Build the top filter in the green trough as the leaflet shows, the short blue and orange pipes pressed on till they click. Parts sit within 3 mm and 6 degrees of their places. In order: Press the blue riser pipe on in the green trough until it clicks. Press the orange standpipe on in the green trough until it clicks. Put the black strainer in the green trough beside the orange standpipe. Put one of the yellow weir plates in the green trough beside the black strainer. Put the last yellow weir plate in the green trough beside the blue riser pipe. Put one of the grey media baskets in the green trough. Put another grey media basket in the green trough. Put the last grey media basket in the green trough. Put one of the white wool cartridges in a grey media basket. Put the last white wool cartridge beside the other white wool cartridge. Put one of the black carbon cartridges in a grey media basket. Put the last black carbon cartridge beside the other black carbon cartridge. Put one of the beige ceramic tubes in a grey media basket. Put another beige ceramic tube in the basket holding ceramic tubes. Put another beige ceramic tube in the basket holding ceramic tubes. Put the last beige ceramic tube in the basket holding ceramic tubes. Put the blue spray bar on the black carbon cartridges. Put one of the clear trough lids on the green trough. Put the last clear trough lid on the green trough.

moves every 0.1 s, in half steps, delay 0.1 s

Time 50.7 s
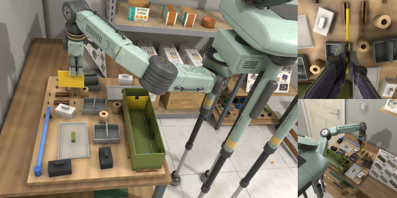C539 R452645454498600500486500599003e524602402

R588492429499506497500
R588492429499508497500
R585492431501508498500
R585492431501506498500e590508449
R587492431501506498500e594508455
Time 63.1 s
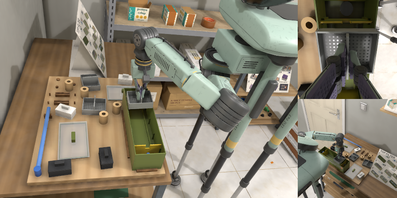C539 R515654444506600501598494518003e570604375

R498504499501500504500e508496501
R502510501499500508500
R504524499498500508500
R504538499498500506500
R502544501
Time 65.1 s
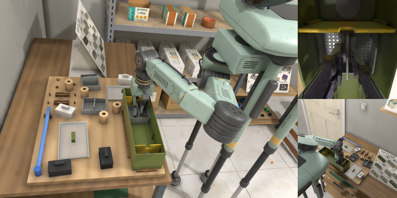C539 R516675444500600501598500518014e571612372

R500460500
R500434500e508466509
R498414499e506458513
R478418503e484462516
R443436509500502500500e451468522
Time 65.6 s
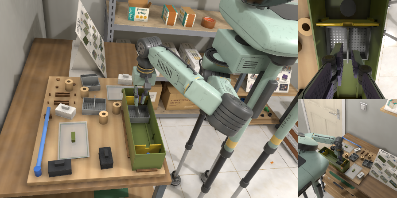C539 R515660444500600501598500518014e572606373

R412466514500504500500e424480526
R396500515501506498500e411496528
R393524514500506500500e411508530
R391534513499504502500e414512533
R397536513499504502500e422516534
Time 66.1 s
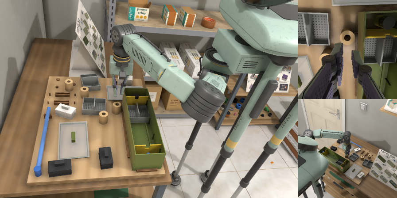C539 R490657447501600501599499514014e554603380

R403534513499504502500e428520534
R419530512499504502500e442518530
R443522509
R469512505
hold
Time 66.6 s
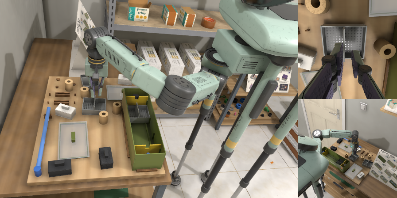C539 R470664450502600500599498511014e536607389

R496502499
hold
hold
R500518500499500502504
R500536500
R501546498
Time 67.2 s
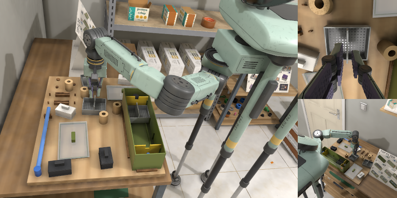C539 R469666450500600500599500511014e535608389

R498546499e500516494
R500540500
R500528500
R500514500
hold
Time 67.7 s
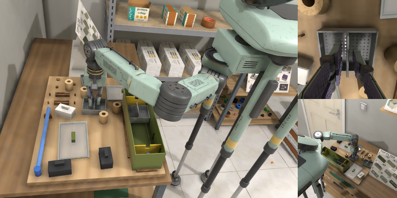C539 R469677450500600500599500511018e534613388

R500500500
hold
R500500500500500500482
hold
hold
hold
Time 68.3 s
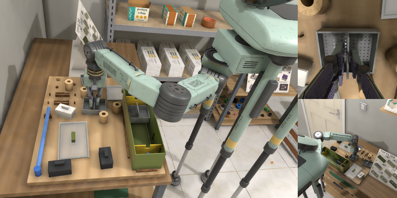C539 R469677450500600500599500511007e534613388

hold
hold
R500496500
R500476500
R503450499
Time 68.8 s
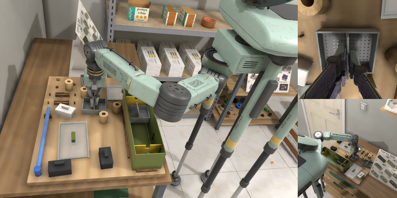C539 R469676450500600500599500511003e534613388

R510424495e514462502
R521410488501498498500e526454498
R543416478501498496500e542458488
R564428466501496496500
R579448458499496496500
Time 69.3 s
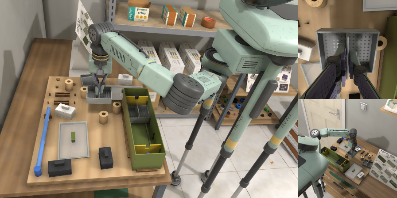C539 R476656447501600501599499512003e540604387

R586464454500496494500
R591476452e587494465
R591484452502498494500e593498467
R591488452502496494500e595504472
R594492450500496494500e598512475
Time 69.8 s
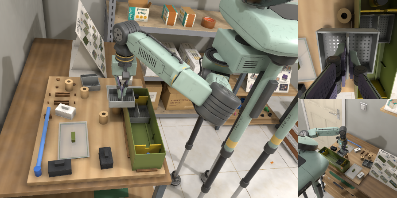C539 R499647434503600501599497516003e563601377

R589498453e593518479
R575506461499498496500e581522484
R551514472e556518491
R528518484
R513518494501500498500
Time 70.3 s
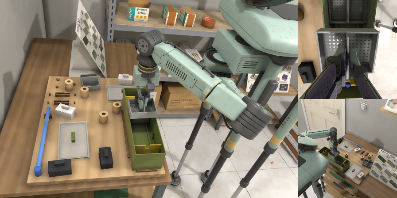C539 R518648424506600501598494518003e586606372

R505514497
R501510498
R500506500
R499504502
hold
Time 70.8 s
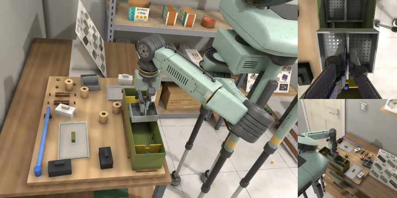C539 R519651423506600501598494518003e588608371

R500500500
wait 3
R500508500
R501516498
R501516498
R500510500
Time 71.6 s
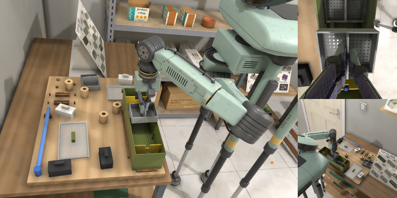C539 R519653423506600501598494518003e588609371

R498504499
R496502499
R498506499499500504500
R500510500498500508500
R502520501496500507500e513504500
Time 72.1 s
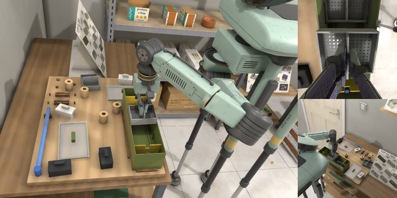C539 R519655423505600501598495518003e588610371

R501532503495500503500e504502499
R501540503493500502500
R503538503491500501500
R503530503
R501522503496500501500
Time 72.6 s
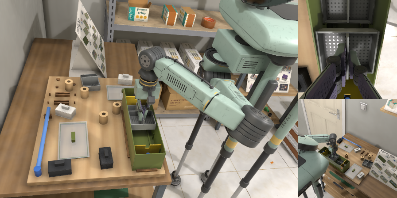C539 R519663423502600495598499518003e589612370

R500516500
R500512500
R499508502
R499506502
R500506500506500502500
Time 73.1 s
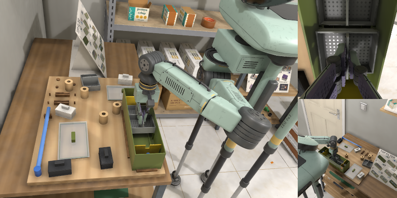C539 R519668424501600493598500518003e588613370

R501512498510500503500
R501520496510500501500
R501526496e514516496
R501526498502500501500
R501520498
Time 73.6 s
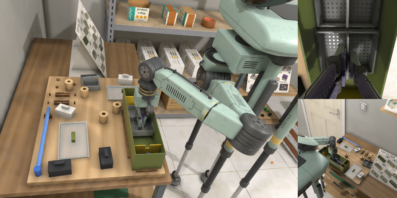C539 R519672423500600500598500518003e591619369

R501510498
hold
hold
R500504500500500500510
R500504500500500500508
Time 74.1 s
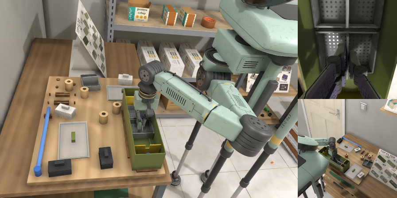C539 R520675423500600500598500518003e592620369

hold
hold
R500486500
R500462500
R500440500
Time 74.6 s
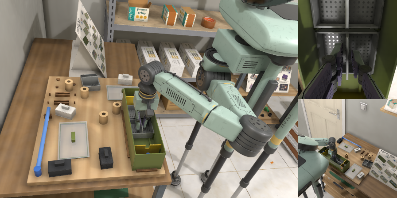C539 R520674423500600500598500518014e592620369

R500422500e499460508
R487418513501504498500e479454508
R468424534501514498500e442452511
R454448550500524500500e420462512
R448472557500530500500e412476514
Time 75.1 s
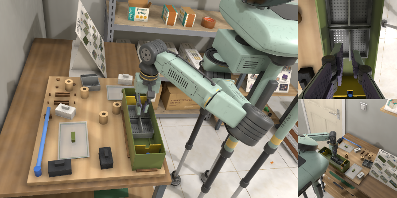C539 R517655426500600500599500514014e586609371

R448490557500534500500e412490514
R448500557502536501500e415496517
R449504555502536501500
R448508557500538500500
R448510557500538500500
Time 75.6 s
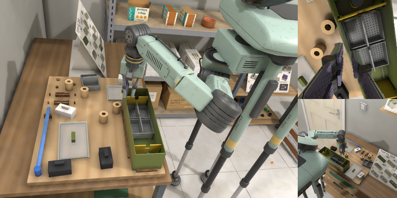C539 R503651442500600500598500482014e563606376

R448508557501536503500e424504532
R448508557501536503500e430502534
R449508555499536502500e431504537
R449510555500536500500e430508541
R451510556502536501500e433512544
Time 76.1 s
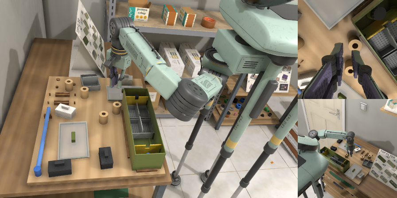C539 R489654457501600500586499450014e541607385

R448510557501536503500e440510544
R448510557501536503500
R449508553499536502500
R451510556499536502500
R448512557499536502500e449510555
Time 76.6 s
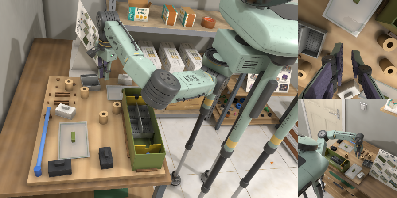C539 R475656472501600500565499424014e524610398

R448514557502536501500e456508553
R448518557502534501500
R448522557501528503500
R455524549499518502500
R471524531499508502500
